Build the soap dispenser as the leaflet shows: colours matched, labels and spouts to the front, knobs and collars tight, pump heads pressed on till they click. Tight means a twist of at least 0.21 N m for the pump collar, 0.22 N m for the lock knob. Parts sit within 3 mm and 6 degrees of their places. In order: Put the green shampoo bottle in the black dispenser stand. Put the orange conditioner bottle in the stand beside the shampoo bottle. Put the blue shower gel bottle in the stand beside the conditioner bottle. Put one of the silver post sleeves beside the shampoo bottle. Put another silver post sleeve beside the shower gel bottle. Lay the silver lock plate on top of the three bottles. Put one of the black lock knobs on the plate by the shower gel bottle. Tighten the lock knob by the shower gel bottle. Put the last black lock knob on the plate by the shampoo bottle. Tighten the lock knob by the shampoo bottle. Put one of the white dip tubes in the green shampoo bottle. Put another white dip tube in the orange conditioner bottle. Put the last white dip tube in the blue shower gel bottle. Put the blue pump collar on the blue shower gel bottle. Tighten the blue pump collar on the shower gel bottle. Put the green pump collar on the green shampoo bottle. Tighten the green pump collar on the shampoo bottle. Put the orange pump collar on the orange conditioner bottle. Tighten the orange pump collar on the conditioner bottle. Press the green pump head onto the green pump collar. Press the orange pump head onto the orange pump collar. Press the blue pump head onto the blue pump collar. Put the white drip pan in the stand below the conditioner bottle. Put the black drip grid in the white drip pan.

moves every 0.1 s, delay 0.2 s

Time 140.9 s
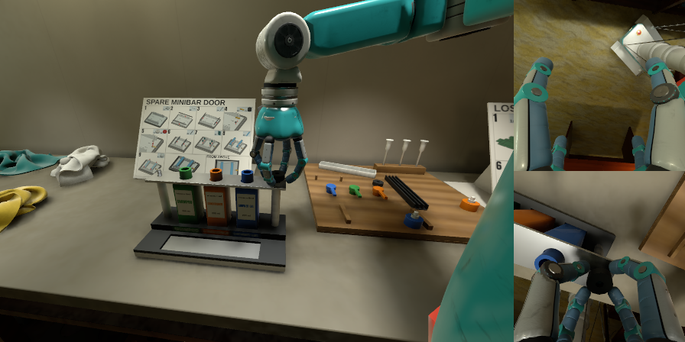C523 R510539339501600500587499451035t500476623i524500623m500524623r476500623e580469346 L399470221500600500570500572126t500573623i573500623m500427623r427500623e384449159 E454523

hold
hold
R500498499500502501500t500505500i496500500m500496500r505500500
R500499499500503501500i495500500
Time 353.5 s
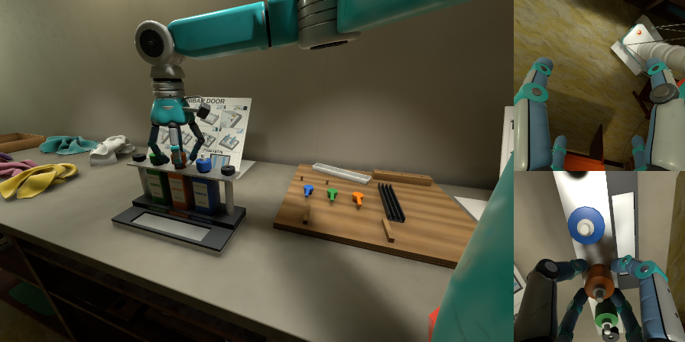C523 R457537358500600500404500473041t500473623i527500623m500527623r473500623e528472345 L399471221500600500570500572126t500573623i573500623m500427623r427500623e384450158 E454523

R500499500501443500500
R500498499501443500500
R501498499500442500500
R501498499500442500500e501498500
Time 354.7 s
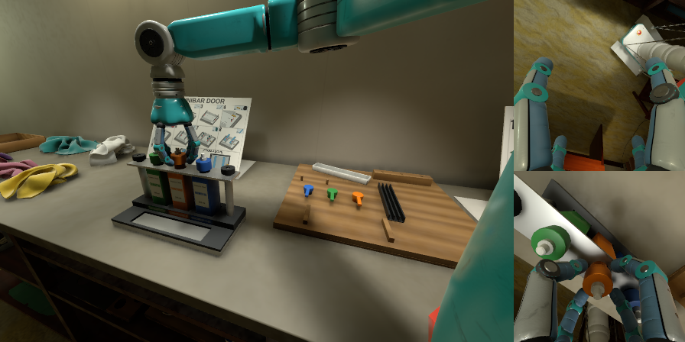C523 R457537359500600500593500463041t500473623i527500623m500527623r473500623e528474345 L399471221500600500570500572126t500573623i573500623m500427623r427500623e384450158 E454523

R501498500500502500500t500504500i495500500m500495500r505500500
R501498500500503500500
R501498499500504500500t500504501i495500500m500495500r505500500
R501498499501508500500t500504501i494500500m500495500r505500500
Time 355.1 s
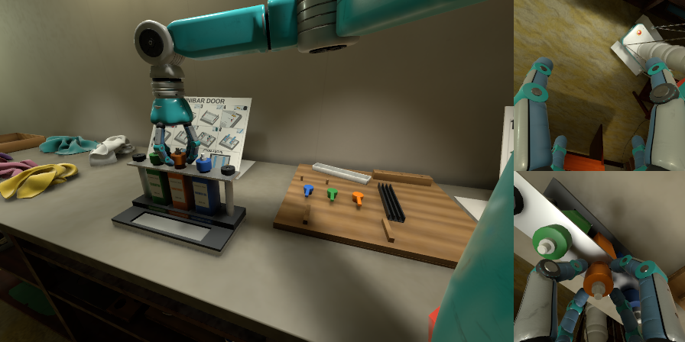C523 R457537358500600500593500463039t500474623i526500623m500526623r474500623e528474345 L399471221500600500570500572126t500573623i573500623m500427623r427500623e384450158 E454523

R501498500500527500500t500505500i494500500m500495500r505500500e499497500
R500498500500547500500t500506500i494500500m500495500r505500500
R500498499500556500500t500502499i497500499m500499499r502500499
R501498499500557500500t500506497i490500495m500491496r509500496e500498500
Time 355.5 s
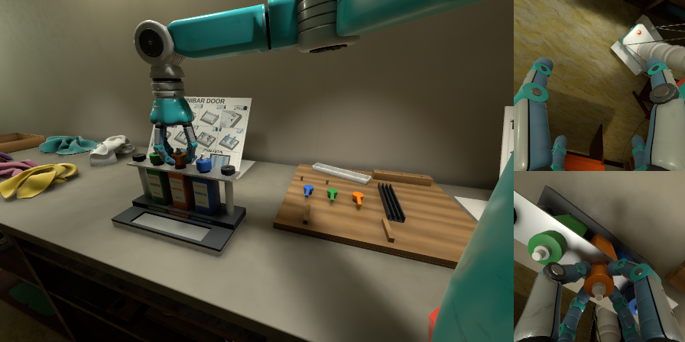C523 R457537358500600500588500452030t500478624i521500624m500521623r479500623e528474345 L399471221500600500570500572126t500573623i573500623m500427623r427500623e384450158 E454523

R501498499500557500500t500511494i483500491m500484492r517500492
R501498499500558501500t500515493i479500488m500480489r521500489
R501498499500558501500t500514493e500499501
R501498500500558500500i480500489m500481490
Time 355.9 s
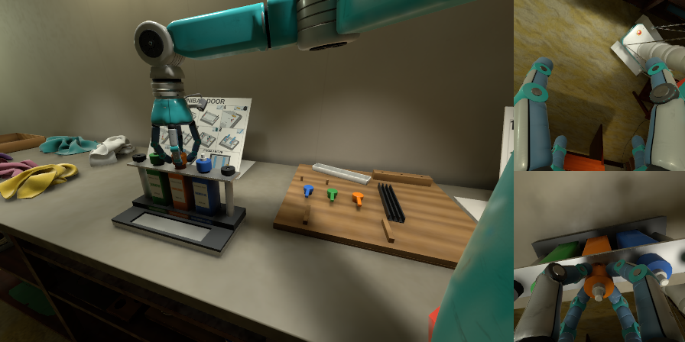C523 R457537359500600500514500401026t500480623i519500623m500519623r480500623e527473345 L399471221500600500570500572126t500573623i573500623m500427623r427500623e384450158 E454523

R500498499499558500500i480500490
R500497499499558500500e500496499
R501498499500557500500
R501498499500557500500
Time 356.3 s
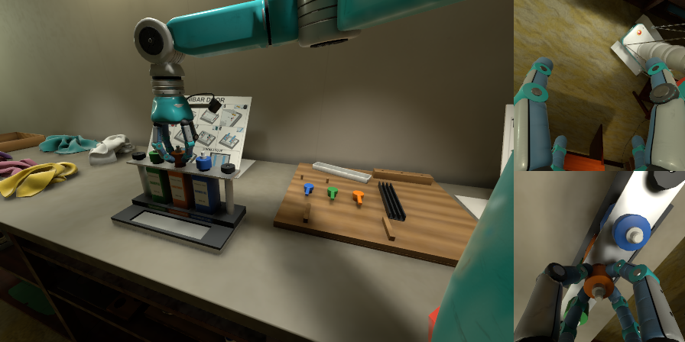C523 R457536358500600500433500426025t500481623i519500623m500519622r480500623e528472345 L399470221500600500570500572126t500573623i573500623m500427623r427500623e384449159 E454523

R501498499500558500500
R501498499500558500500e499498500
R501498499500558500500
R501497499500558501500
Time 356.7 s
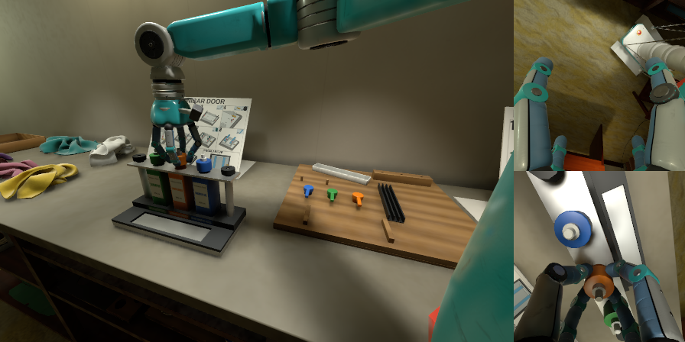C523 R457538358500600500400500503025t500481623i519500623m500519622r480500623e527473345 L399472221500600500570500572126t500573623i573500623m500427623r427500623e384450158 E454523

R501497499500558501500e501497500
R501498499499557500500
R501498499499557500500
R501498499500558500500e500498500
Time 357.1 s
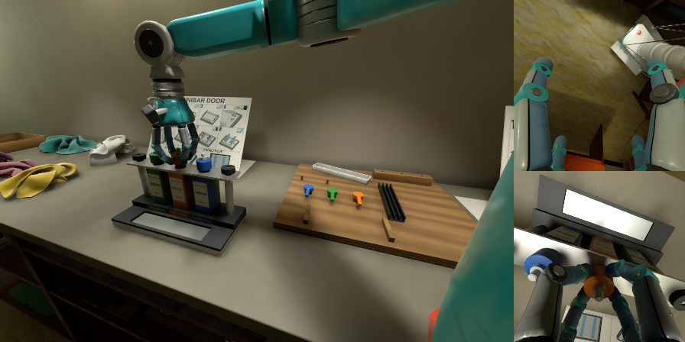C523 R457538358500600501438499579025t500481623i519500623m500519622r480500623e528472345 L399471221500600500570500572126t500573623i573500623m500427623r427500623e384450158 E454523

R501498499500558500500
R501497499500558500500
R501497499500558501500e500495501
R501498499500557501500
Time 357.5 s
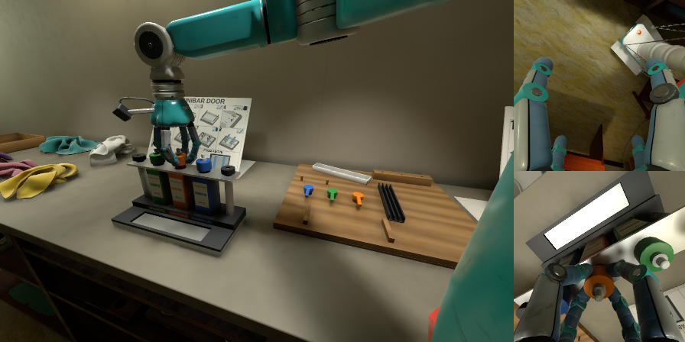C523 R457538359500600500520500598025t500481623i519500623m500519622r481500623e527471345 L399471221500600500570500572126t500573623i573500623m500427623r427500623e384450158 E454523

R501497499500557500500
R501498499500554500500
R501498499500534500500
R501497499500512500500
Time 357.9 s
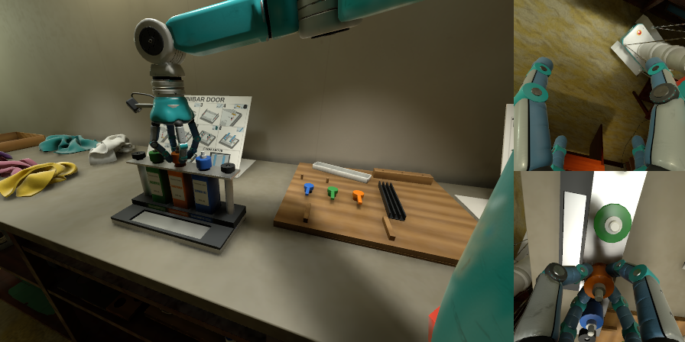C523 R457536359500600500588500548025t500481623i519500623m500519622r481500623e527469345 L399470221500600500570500572126t500573623i573500623m500427623r427500623e384449159 E454523

hold
hold
hold
hold
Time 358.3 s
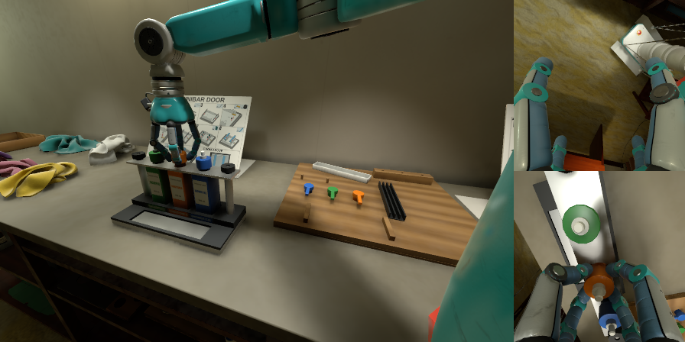C523 R457537359500600500598500520025t500481623i519500623m500519622r481500623e527469345 L399470221500600500570500572126t500573623i573500623m500427623r427500623e384449159 E454523

hold
R501497498
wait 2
R501497498500499500500t500507497i489500495m500490496r511500495
R501497498500498500500t500499500i499500500m500499500r501500500
R501497498500496500500t500498500i501500500m500501500r499500500
R500497498500491500500t500498500i502500500m500503500r497500500
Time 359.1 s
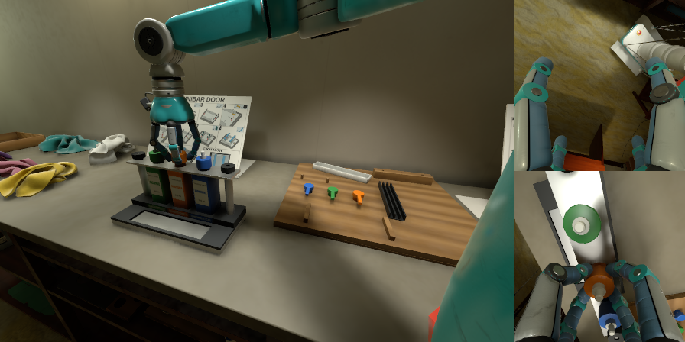C523 R457536358500600501598500521026t500480623i519500623m500519623r480500623e527469344 L399470221500600500570500572126t500573623i573500623m500427623r427500623e384449159 E454523

R500498499500473500500t500497499i503500499m500503499r496500499
R501498499500454500500t500495500i506500499m500506500r494500500
R501499499500445500500i506500499
R501498500500443500500e501499500
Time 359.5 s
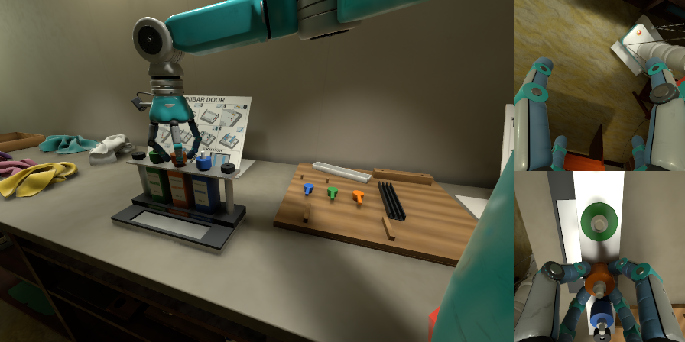C523 R457536358500600500587500549032t500477623i523500623m500522623r477500623e527469345 L399470221500600500570500572126t500573623i573500623m500427623r427500623e384449159 E454523

R501498500500442500500i501500500
R500497500501442500500
R501499499501443500500
R501498499500443500500
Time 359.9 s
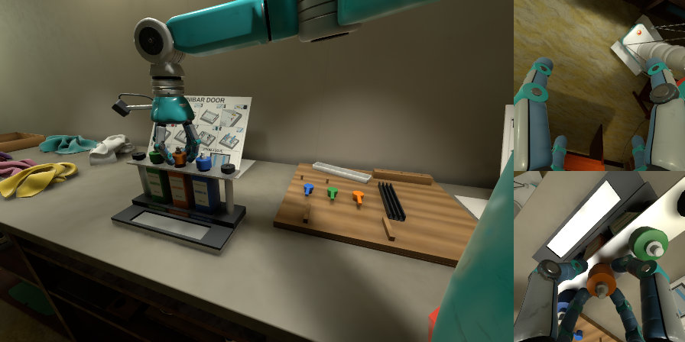C523 R457536358500600500520500598040t500473623i528500623m500527623r473500623e527470345 L399470221500600500570500572126t500573623i573500623m500427623r427500623e384449159 E454523

R501498500500442500500e500499500
R500498500500442500500
R500498499501443500500
R501499499501443499500
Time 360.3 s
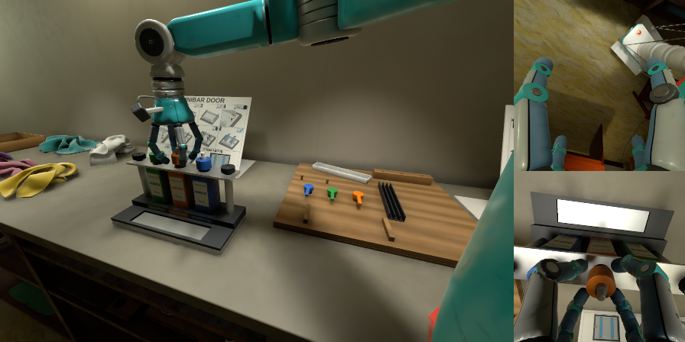C523 R457537358499600500438500578040t500473623i527500623m500527623r473500623e528472345 L399471221500600500570500572126t500573623i573500623m500427623r427500623e384450158 E454523

R501498500500442500500
R501498499500442500500e501498500
R501498499501443500500
R500497499501443500500
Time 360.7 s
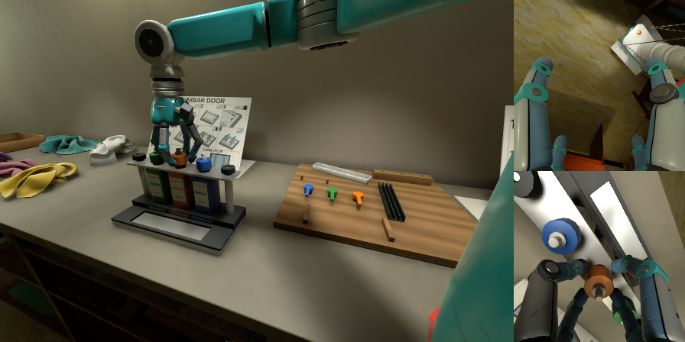C523 R457537358500600500400500503040t500473623i527500623m500527623r473500623e528473345 L399471221500600500570500572126t500573623i573500623m500427623r427500623e384450158 E454523

R500499499500442499500
R500498500500442500500
R501498500500443500500
R502498499501443500500e499498501
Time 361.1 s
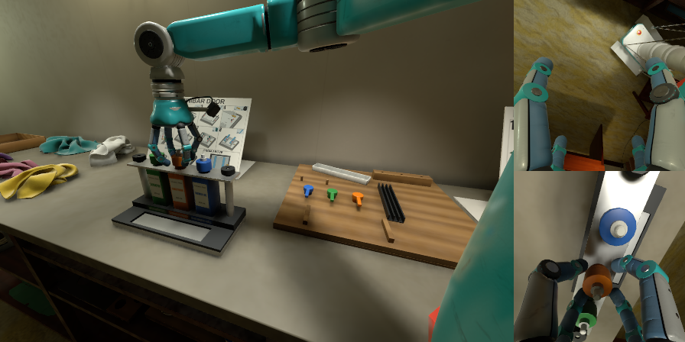C523 R457538358500600500425500434040t500473623i527500623m500527623r473500623e528474345 L399471221500600500570500572126t500573623i573500623m500427623r427500623e384450158 E454523

R501498499501442500500
R500497500500442500500
R500497500500443500500
R501499499500443500500e499501500
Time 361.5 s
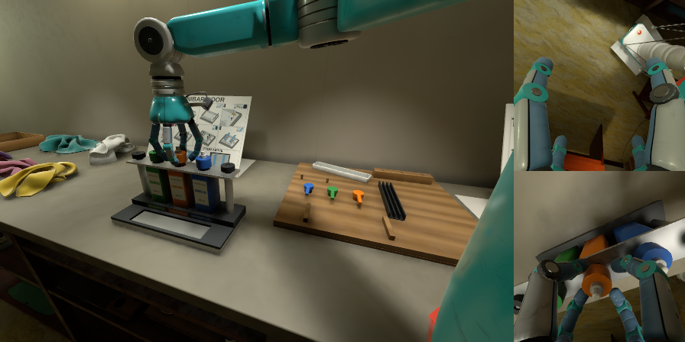C523 R457536358500600500513500401040t500473623i527500623m500527623r473500623e528472345 L399470221500600500570500572126t500573623i573500623m500427623r427500623e384449159 E454523

R501499499501442500500
R500498499501446500500
R501498499500466500500
hold
